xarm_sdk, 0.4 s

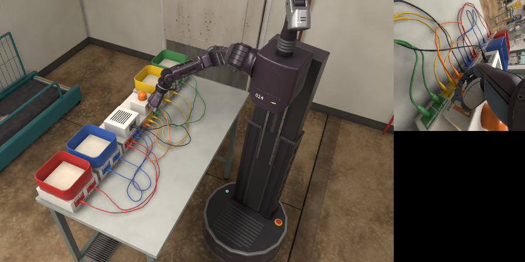R 157 -561 100, -15 -41 -90, 95 20 -25, 0, tips 16 31 90, 17 45 91, 5 36 56, -8 34 51, -17 33 46. Base. Camera 1134 375 1262, -59 -40 -70, -59 80 4
arm.set_servo_cartesian([156.7, -561.1, 99.8, -164.5, 21.3, 107.9])
arm.set_gripper_position(0)
arm.move_thumb(16.2, 30.9, 89.5)
arm.move_index(16.9, 45.0, 91.1)
arm.move_middle(5.4, 36.5, 56.1)
arm.move_ring(-8.3, 34.1, 50.7)
arm.move_little(-17.4, 32.9, 45.6)
base.move(0.0, 0.0, 0.0)

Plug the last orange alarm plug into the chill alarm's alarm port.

arm.set_servo_cartesian([158.0, -565.8, 99.5, -164.7, 21.5, 107.6])
arm.set_gripper_position(5)
arm.move_thumb(15.9, 43.6, 82.7)
arm.move_index(18.1, 32.6, 83.3)
arm.move_middle(5.4, 36.5, 54.1)
arm.move_ring(-8.3, 34.1, 48.7)
arm.move_little(-17.4, 33.9, 43.6)
base.move(0.0, -0.8, 0.0)
